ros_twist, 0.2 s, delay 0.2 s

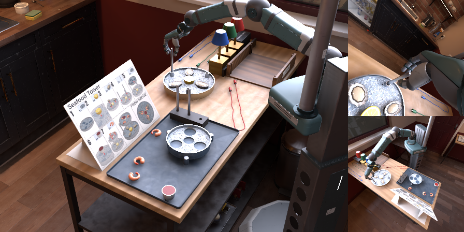R 737 351 1016, 0 0 -100, 90 44 0, 25, tips 15 27 124, 24 67 126, 7 67 125. Base. Camera -990 1106 2016, 73 -33 -60, -41 -91 -1

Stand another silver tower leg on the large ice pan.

twist: {linear: {x: 0.000, y: 0.001, z: 0.069}, angular: {x: 0.00, y: 0.00, z: 0.00}}
gripper: {position: 0.025}
thumb: {thumb_x: 0.000, thumb_y: 0.000, thumb_z: 0.000}
index: {index_x: 0.000, index_y: 0.000, index_z: 0.000}
middle: {middle_x: 0.000, middle_y: 0.000, middle_z: 0.000}
cmd_vel: {linear: {x: 0.000, y: 0.000}, angular: {z: 0.00}}
